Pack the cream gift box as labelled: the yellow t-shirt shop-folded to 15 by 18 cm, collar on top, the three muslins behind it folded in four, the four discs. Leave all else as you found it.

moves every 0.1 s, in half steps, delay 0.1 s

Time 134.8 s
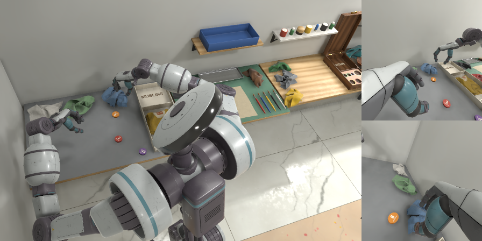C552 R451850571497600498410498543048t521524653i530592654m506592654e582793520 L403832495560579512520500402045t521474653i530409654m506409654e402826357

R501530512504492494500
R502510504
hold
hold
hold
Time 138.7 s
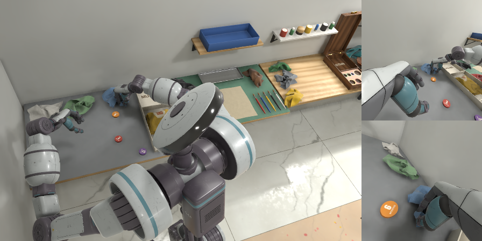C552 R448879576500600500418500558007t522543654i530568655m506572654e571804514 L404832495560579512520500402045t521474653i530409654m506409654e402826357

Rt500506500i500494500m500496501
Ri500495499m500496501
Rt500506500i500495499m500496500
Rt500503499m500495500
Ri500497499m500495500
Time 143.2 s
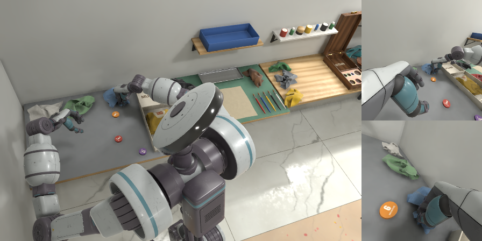C552 R447878576500600500418500558000t521547654i530564655m506562653e570804514 L404832495560579512520500402045t521474653i530409654m506409654e402826357

R502474502e507484509
R502468500
R498466500
R500470500
R500472500
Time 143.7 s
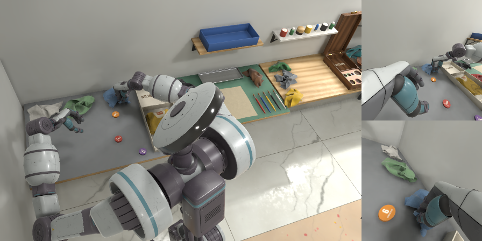C552 R447871577500600500418500558000t521547654i530564655m506561653e572801516 L404832495560579512520500402045t521474653i530409654m506409654e402826357

R500470500
R500472500
R500478500
R500484500
R500490500
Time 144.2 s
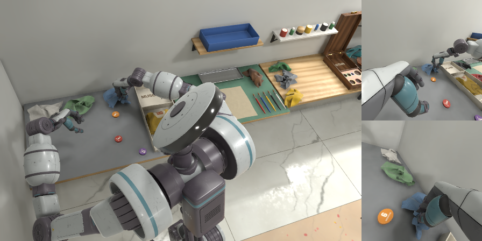C552 R447865577500600500418500558000t521547654i530564655m506561653e573799517 L404832495560579512520500402045t521474653i530409654m506409654e402826357

hold
hold
hold
R498492500
R496482500
R496466502
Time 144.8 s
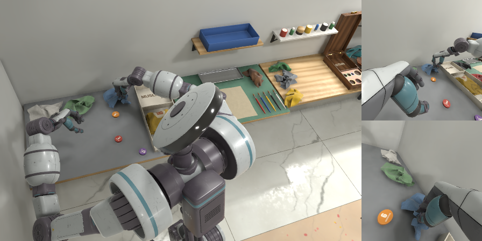C552 R447863577500600500418500558000t521547654i530564655m506561653e573798518 L404832495560579512520500402045t521474653i530409654m506409654e402826357

R496458502
R494450502
R494450498e501478512
R494448498e501476512
R494444498e501476512
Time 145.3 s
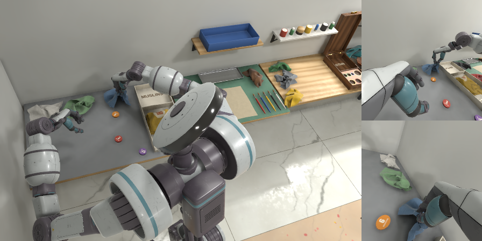C552 R446852577500600500418500558000t521547654i530564655m506561653e573793520 L404832495560579512520500402045t521474653i530409654m506409654e402826357

R494442498e501478510
R496440500498502502500
R496438498496502506500
R496434496495504510500
R496432494493504510500
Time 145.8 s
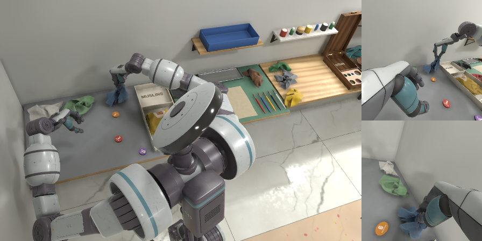C552 R444837576497600498419499559000t521547654i530564655m506561653e574789522 L403832495560579512520500402045t521474653i530409654m506409654e402826357

R494426494493504510500
R494426494493502510500
R497428492493504510500e511478509
R499428492493504512500e511476509
R499426492493504512500
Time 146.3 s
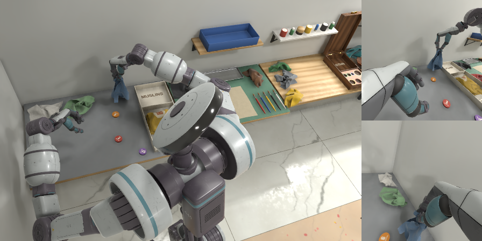C552 R443819574489599493422495562000t521547654i530564655m506561653e577784524 L403832495560579512520500402045t521474653i530409654m506409654e402826357

R499426490493504512500
R501428488491506511500
R503424484491508513500
R503418482491510515500
R506422476491510515500
